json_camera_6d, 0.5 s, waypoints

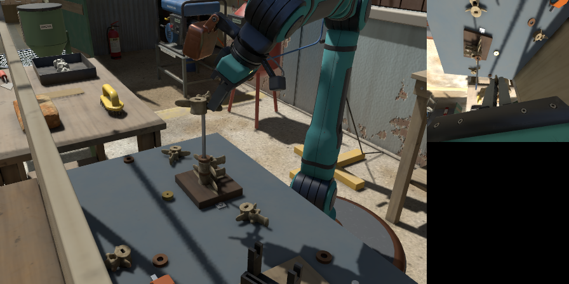R 4 -81 778, -46 64 62, -49 40 -78, 6. Camera 579, 0 -89 -46
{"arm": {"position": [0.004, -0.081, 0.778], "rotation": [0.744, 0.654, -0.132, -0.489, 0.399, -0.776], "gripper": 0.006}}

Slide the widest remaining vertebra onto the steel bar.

{"arm": {"position": [-0.001, -0.118, 0.819], "rotation": [0.469, 0.788, -0.399, -0.836, 0.249, -0.489], "gripper": 0.000}}
